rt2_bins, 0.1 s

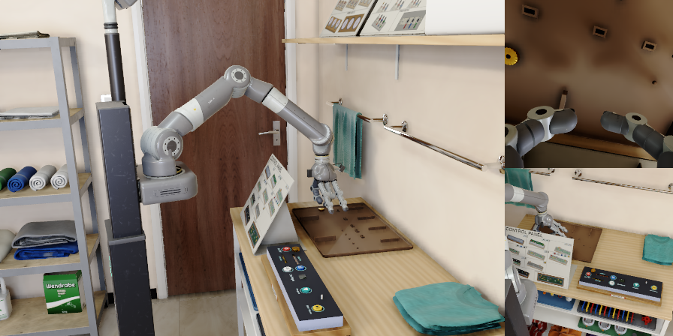R 677 -33 81, -1 -5 -100, 2 -100 5, 25, tips 0 -25 158, 30 125 157, 0 23 160, -30 125 157. Base. Camera -190 -1717 738, 31 92 -26, 94 -33 -4

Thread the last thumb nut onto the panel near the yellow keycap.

0 136 147 125 128 127 144 213 128 128 128 128 128 128 128 128 128 128 128 128 128 128 128
